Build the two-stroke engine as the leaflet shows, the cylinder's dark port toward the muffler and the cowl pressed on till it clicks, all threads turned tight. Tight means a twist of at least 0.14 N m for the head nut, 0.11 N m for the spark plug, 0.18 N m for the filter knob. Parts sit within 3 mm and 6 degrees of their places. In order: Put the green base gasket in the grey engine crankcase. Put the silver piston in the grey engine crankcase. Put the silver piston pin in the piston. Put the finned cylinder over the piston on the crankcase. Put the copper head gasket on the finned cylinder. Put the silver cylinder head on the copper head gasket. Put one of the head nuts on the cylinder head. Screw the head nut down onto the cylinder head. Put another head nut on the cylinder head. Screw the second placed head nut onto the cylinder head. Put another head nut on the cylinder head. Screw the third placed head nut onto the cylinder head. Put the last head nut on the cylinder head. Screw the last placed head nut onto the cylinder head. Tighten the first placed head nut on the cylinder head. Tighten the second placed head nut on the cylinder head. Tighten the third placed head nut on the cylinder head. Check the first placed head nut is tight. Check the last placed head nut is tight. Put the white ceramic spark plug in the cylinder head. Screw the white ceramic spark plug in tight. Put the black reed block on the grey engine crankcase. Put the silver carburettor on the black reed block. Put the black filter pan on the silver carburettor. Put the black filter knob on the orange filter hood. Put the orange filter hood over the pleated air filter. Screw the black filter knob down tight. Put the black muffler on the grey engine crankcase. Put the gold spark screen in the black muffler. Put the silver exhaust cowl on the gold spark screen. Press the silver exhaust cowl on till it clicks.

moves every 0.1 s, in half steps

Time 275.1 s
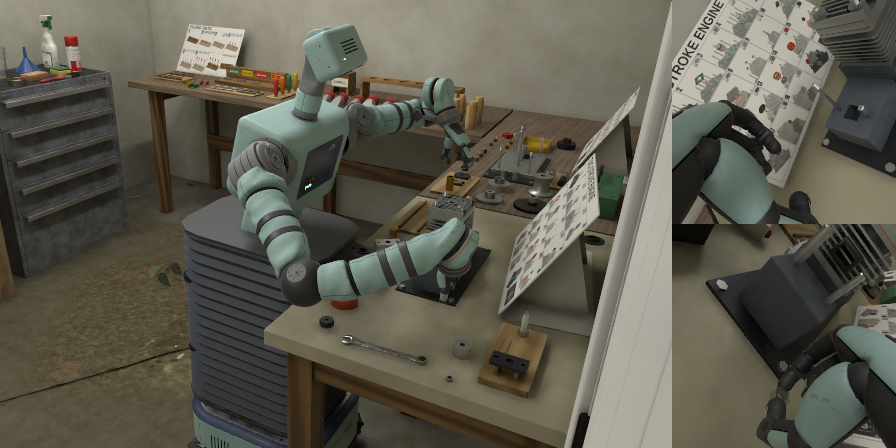C524 R567662519500600500530500595004t515527590i515549591m505538553e494642498 L588626626500600500439500579025t514486591i513435592m505463562e579609713

hold
hold
hold
R498492501 L498492501e498488501
R498482501498500499500e499474498 L496482501e488460511
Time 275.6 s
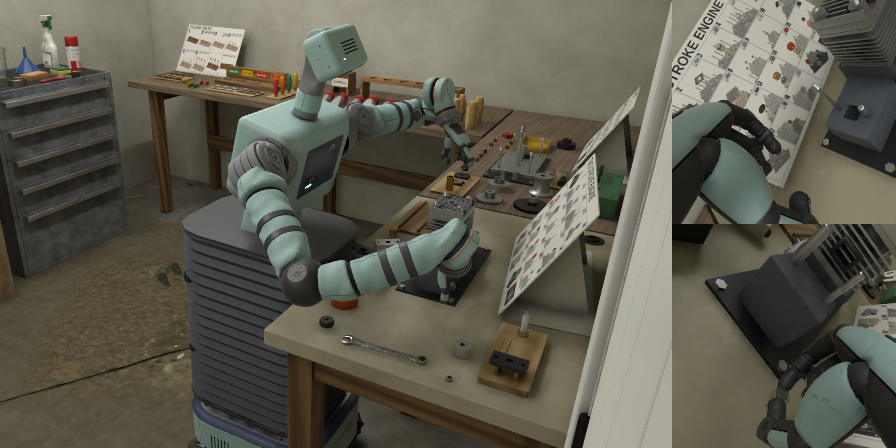C524 R567662519500600500530500595004t515527590i515549591m505538553e494642499 L588625626500600500439500579025t514486591i513435592m505463562e578608713

R498468501e495450496 L495470503e481440515
R496458501501500498500e494436500 L495458503499500498500e479432513
R496450501501500498500e494432505 L495450503e483432507
R498444501e498430506 L498444501e486436504
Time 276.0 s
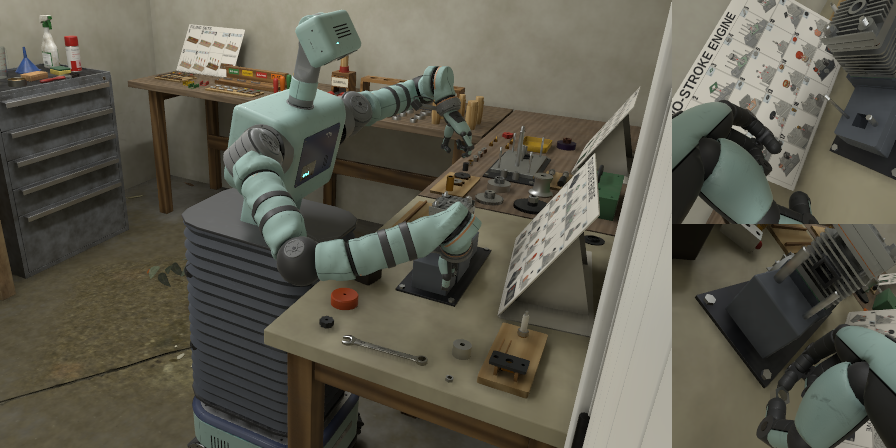C524 R567653519501600500530500595004t515527590i515549591m505538553e492628498 L587617626501600500439501579025t514486591i513435592m505463562e574592717

R499452502e500438508 L500450500e489446501
R500460500e501448511 L500458500e492456500
R498460499e501450511 L499460502e494460500
R498460501e500452513 L498460501e494462498
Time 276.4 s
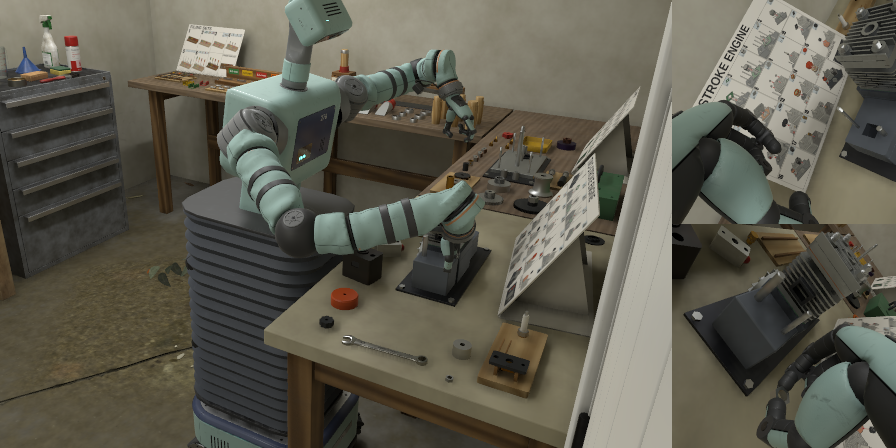C524 R567643519501600500530500595004t515527590i515549591m505538553e492615499 L587607626501600500439500579025t514486591i513435592m505463562e571581717

R498460501e502452513 L496460499e494460498
R498458501e502450513 L498458499e494460498
R498458499e502450513 L498458501e494460498
R498460499e502452513 L498460501e494460498
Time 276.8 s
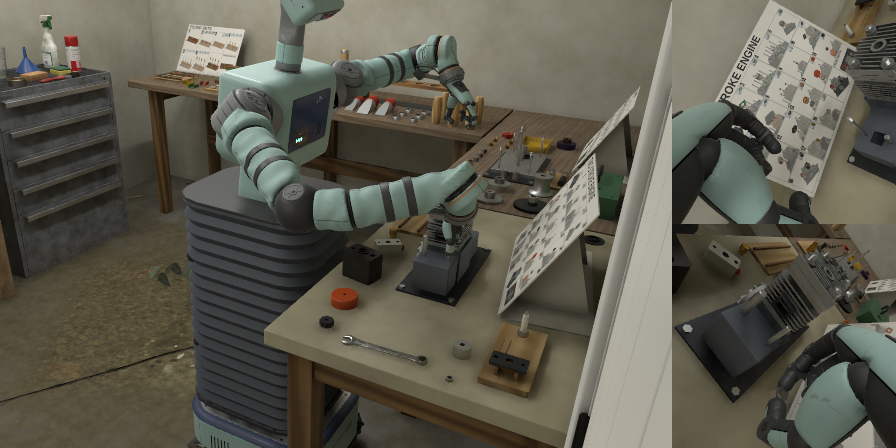C524 R567634519501600500530500595004t515527590i515549591m505538553e491604502 L587598626501600500439501579025t514486591i513435592m505463562e570571717

R498458501e503452511 L500458500e497460497
R498460501e503454511 L500458500e497460497
R498462499e504456514 L498462499e497460497
R498460499e504454514 L498460499e497458497
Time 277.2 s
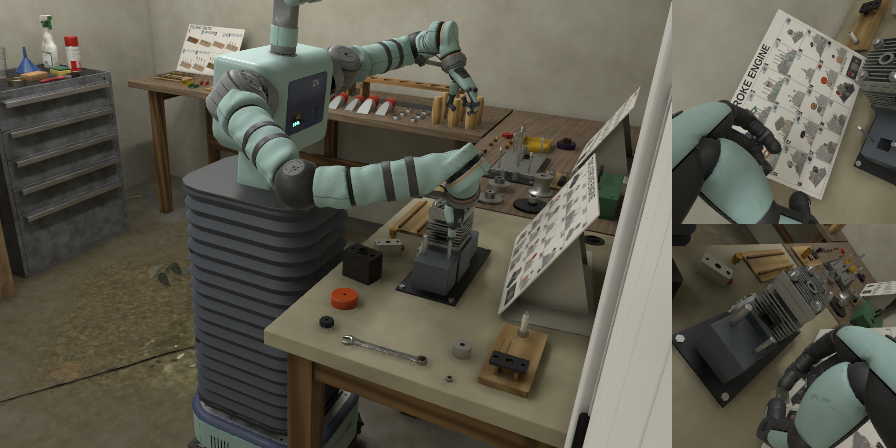C524 R567626519501600500530500595004t515527590i515549591m505538553e491594504 L587590626501600500439501579025t514486591i513435592m505463562e568561717

R498460501e504452514 L498458499e497456497
R498466501e506456514 L498466499e496458499
R498476499e506466514 L498476499499500502500e496468499
Re504486507 Le499482498
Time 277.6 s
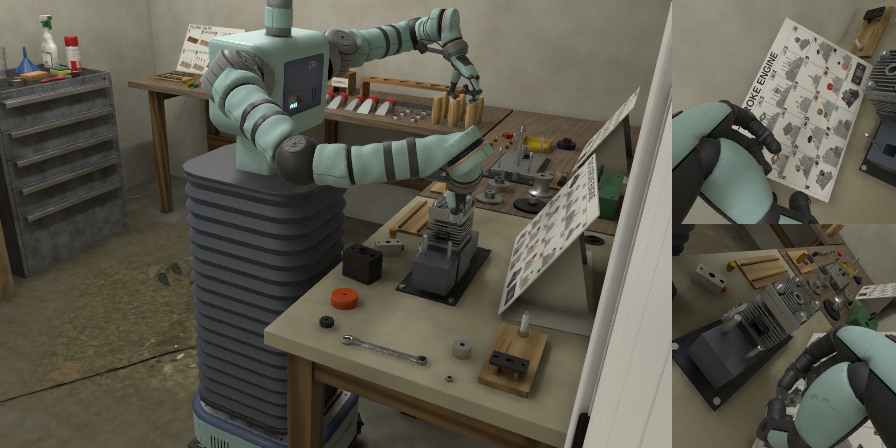C524 R567619519501600500530500595004t515527590i515549591m505538553e492584507 L588582626500600500439500579025t514486591i513435592m505463562e567552717

L500498500
R500498500
R500494500500500500500
hold
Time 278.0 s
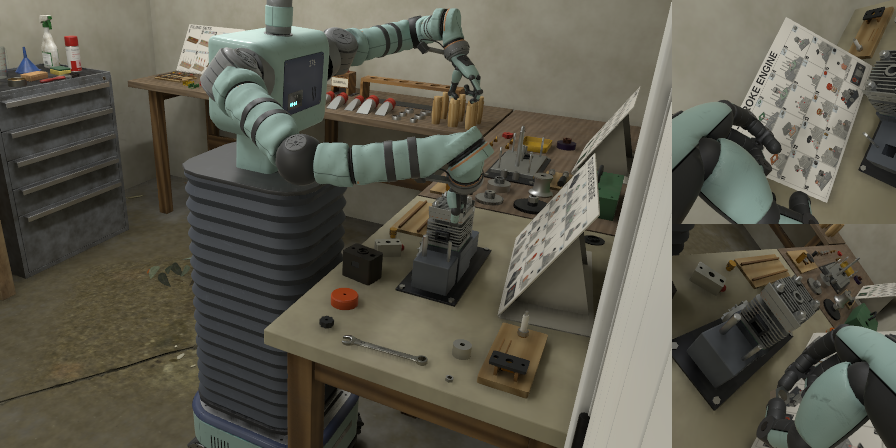C524 R567619518500600500530500595004t515527590i515549591m505538553e492584507 L588583625500600500439500579025t514486591i513435592m505463562e567551717

L495494503
B499499505
B498497518
B496494534
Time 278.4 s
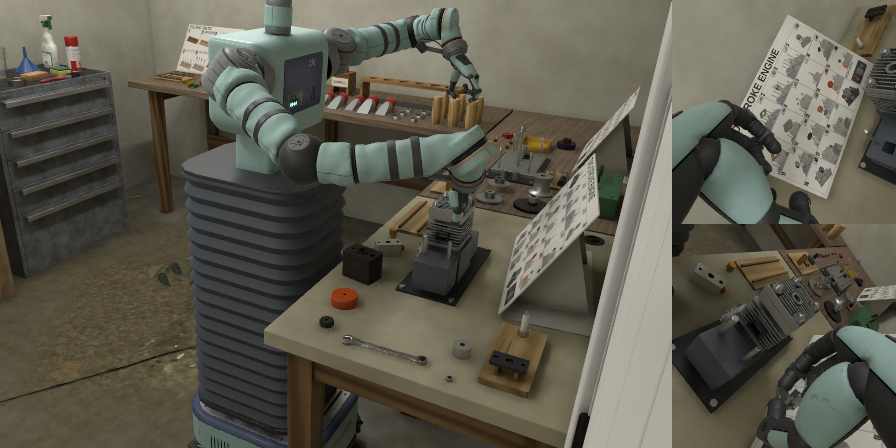C524 R569619521500600500528500596004t515527590i515549591m505538553e494584507 L587583628500600500437500578025t514486591i513435592m505463562e564551719

Rt501507498i501492496 B494492547
R494494500500500500500 B493490558
B492489565
B492489568
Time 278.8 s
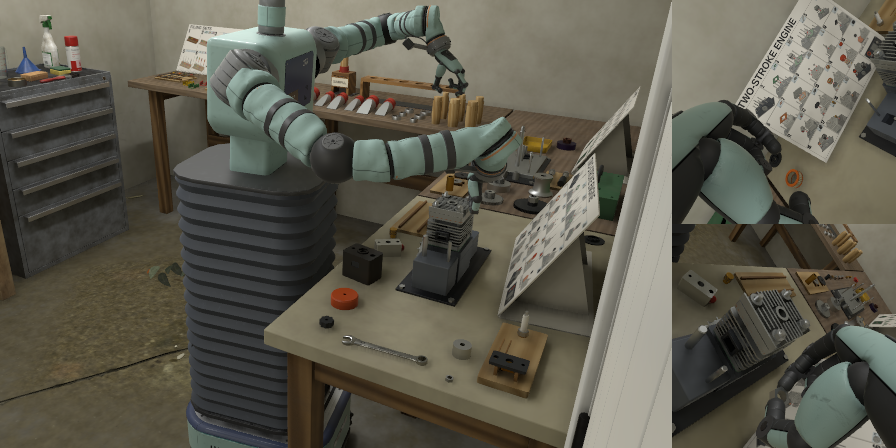C524 R581619537500600500511500599004t515527591i515548592m505538553e509584510 L580583646500600500425500566025t514486591i513435592m505463562e542551732

B492489566
B493489560
B494491551
B495494539
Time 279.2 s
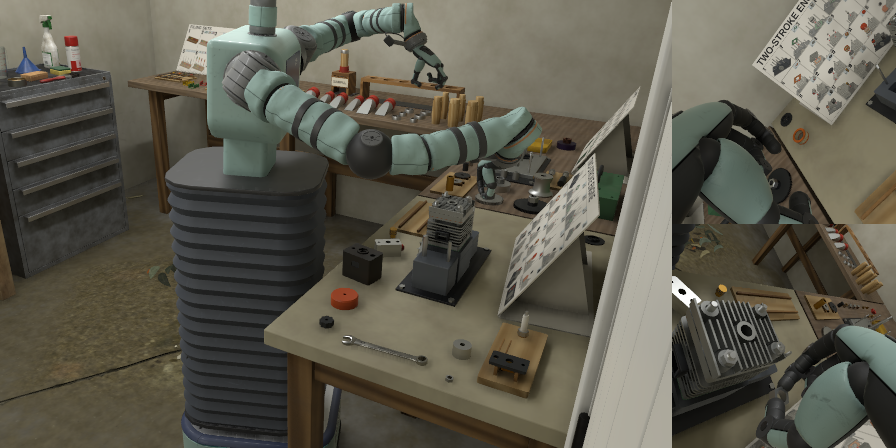C524 R590619556500600500492500600004t515527591i515548592m505538553e525584517 L570583663500600499414500551025t514486591i513435592m505463562e516551740

B497496524
hold
hold
R494488505500508500500 B500500500
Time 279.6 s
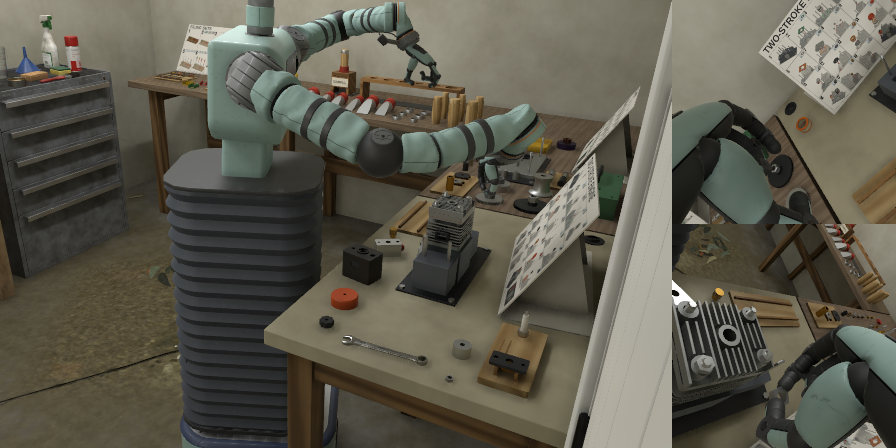C524 R592619560500600500488500599004t515527591i515548592m505538553e528584519 L567583667500600499412500547025t514486591i513435592m505463562e510551741

R489480509500518500500
R484486512500526500500
R480496517502532501500
R480502519502534499500
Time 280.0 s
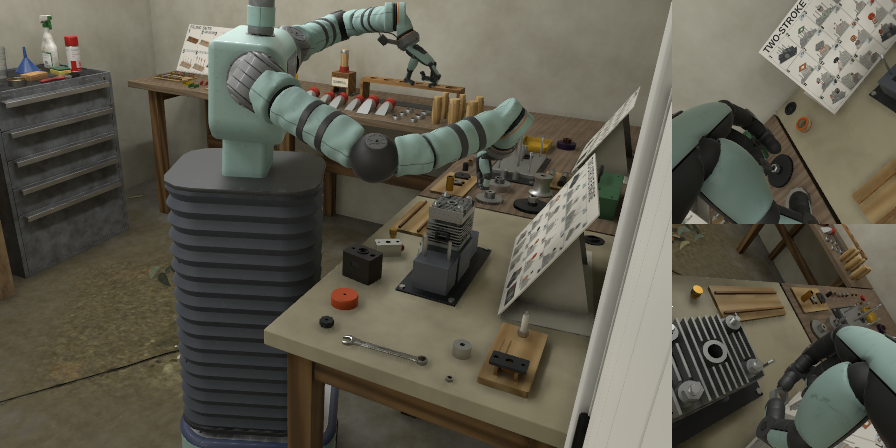C524 R589617564500600500507500600004t515527591i515548592m505538553e524586514 L567583667500600499412500547025t514486591i513435592m505463562e510551742

R482504518500534500500
R484504518500534500500
R482504518502534501500
R482504518502534501500
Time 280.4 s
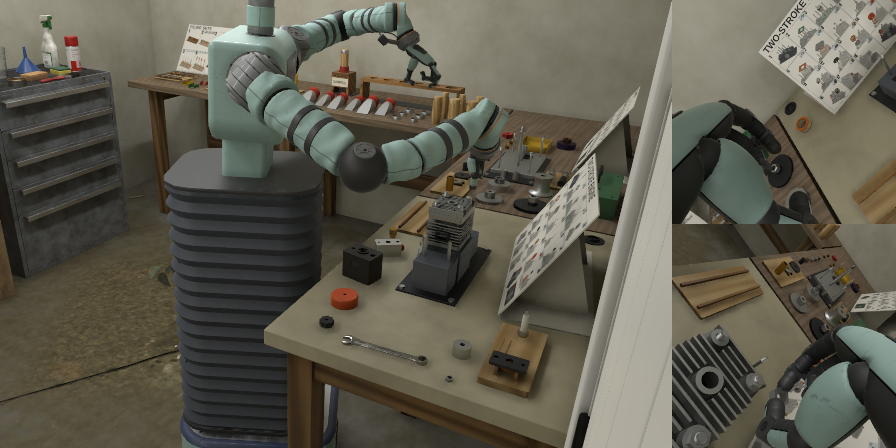C524 R586619568500600500533500594004t515527591i515548591m505538553e519589509 L567583667500600499412500547025t514486591i513435592m505463562e510551742

R482504518500534500500
R480504517500534500500
R482504518500534500500
R482504518500534500500
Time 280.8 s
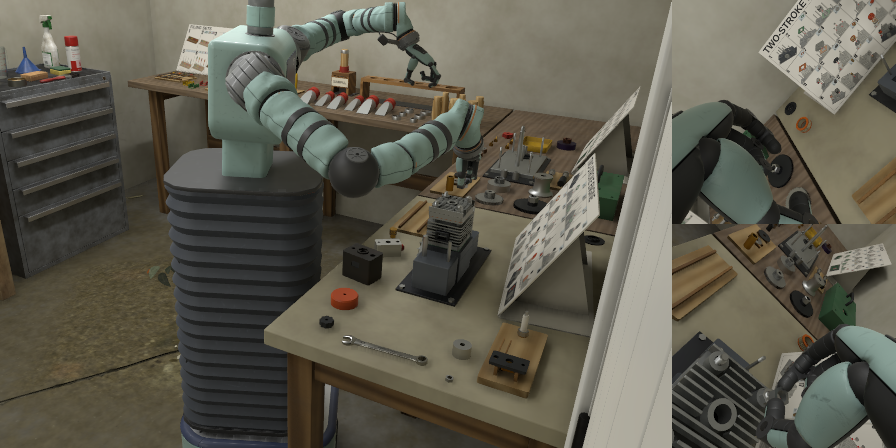C524 R582620572500600499557501582004t515527591i515548591m505538553e515590506 L567583667500600500412500547025t514486591i513435592m505463562e510551742

R482504518502534501500
R482504519500534500500
R482502519500534500500
R482504519500534500500
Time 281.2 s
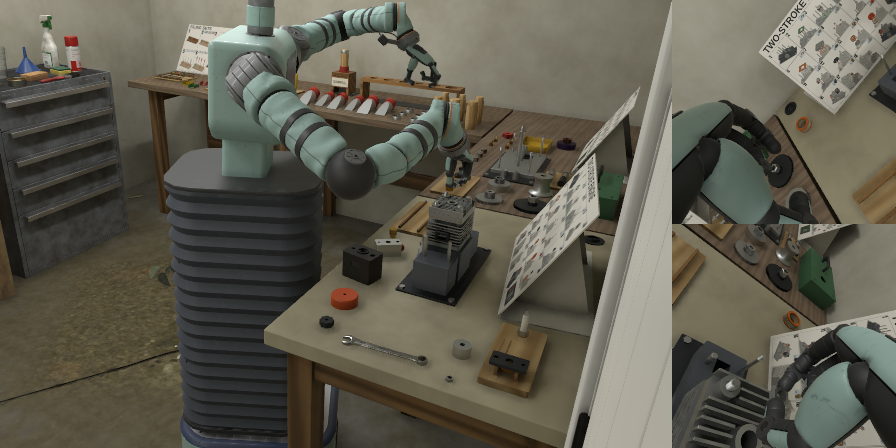C524 R579622576500600500577500564004t515527591i515548591m505538553e514591506 L567583667500600500412500547025t514486591i513435592m505463562e510551742

R482504518500534500500
R483502516501532498500e502516513
R485502514501528498500
R488510511500520500500
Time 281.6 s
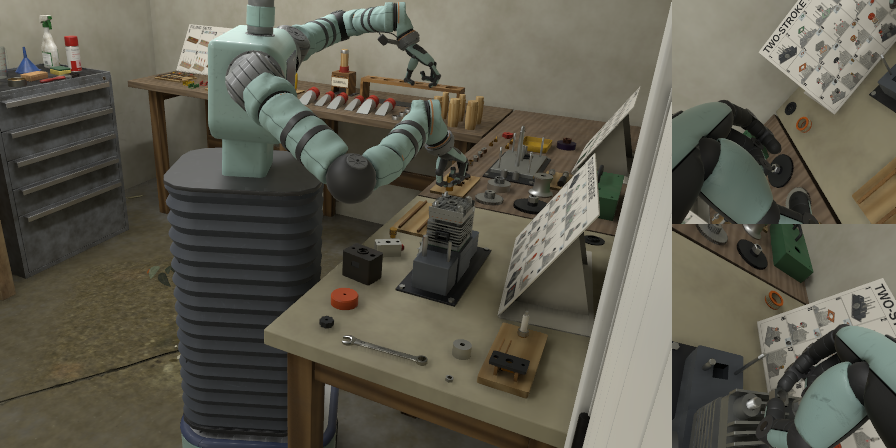C524 R575623580500600500590500544004t515527591i515548591m505538553e515593508 L567583667500600500412500547025t514486591i513435592m505463562e510551741

R492514506500512500500
R495508503
hold
R498498499500500500500
hold
